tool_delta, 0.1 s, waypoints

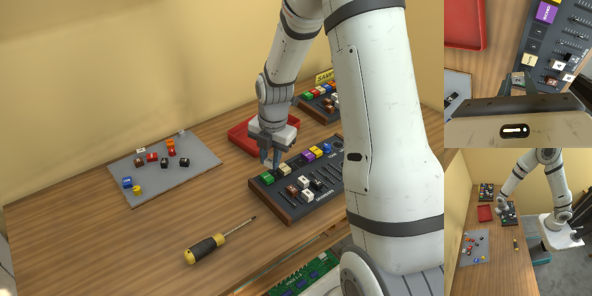R 91 614 638, -1 100 0, 80 1 -59, 25. Base. Camera 1541, -4 66 75, 100 6 0

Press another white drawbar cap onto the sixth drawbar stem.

R549583500499500536475 B500500500
